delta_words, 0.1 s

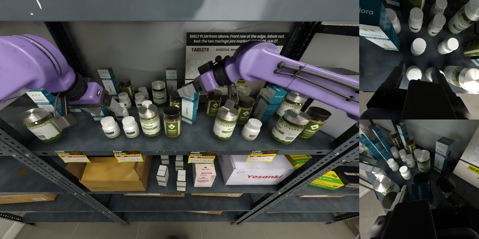R 27 190 397, -68 56 48, 58 0 82, 57. L -242 239 331, 10 87 49, 100 -7 -6, 71. Base. Head 0 40. Camera 1551, 0 64 77, 100 0 0

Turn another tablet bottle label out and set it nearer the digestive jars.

R away 1 tipaway 0 L right 43 down 4 away 31 tipnear 2 ccw 8 tipright 1 B500500500
